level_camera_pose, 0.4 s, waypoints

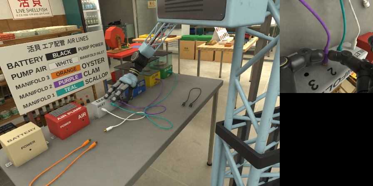R -152 473 950, -47 76 -46, -44 -65 -62, 5, tips 0 -16 157, 30 94 176, 0 12 160, -30 94 177. Base. Camera 517, -3 41 91, 100 8 0
R462618487453576454456435438005t500500500i500500500m500500500r500500500 B500500500

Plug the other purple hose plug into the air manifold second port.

R461618488452575455456435438000t500520487m500469476
